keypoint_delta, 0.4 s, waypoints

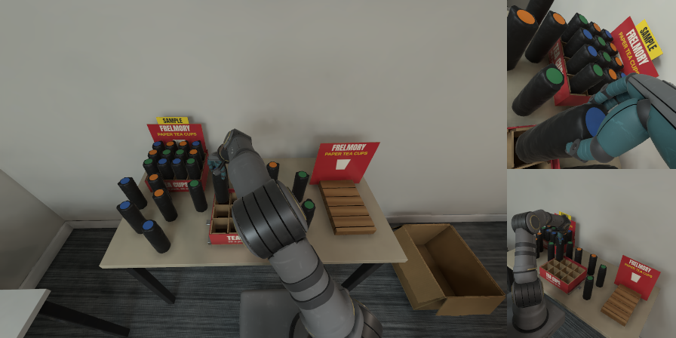R -127 540 510, 0 100 0, -72 0 70, 37, tips 13 13 104, 18 62 105, 3 63 105. Base. Camera 1541, 0 71 70, 100 0 0

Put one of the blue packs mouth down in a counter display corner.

R500514501490500511511500491t500517497i499489498m500494499 B500500500
